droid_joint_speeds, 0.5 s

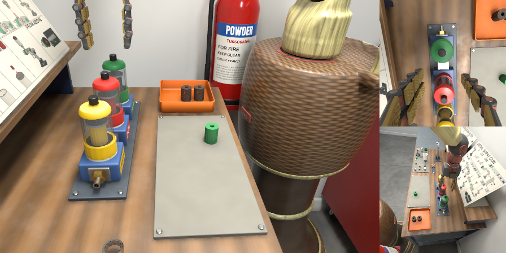R joints -4 7 28 93 1 51 105, 578 43 1076, 1 1 -100, -98 19 -1, 67. Torso joints 267. Camera 580 672 1242, -25 -81 -53, -96 27 3

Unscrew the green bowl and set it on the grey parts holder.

[0.13, 0.00, 0.05, 0.05, 0.00, -0.09, -0.13, 0.49, 0.000]
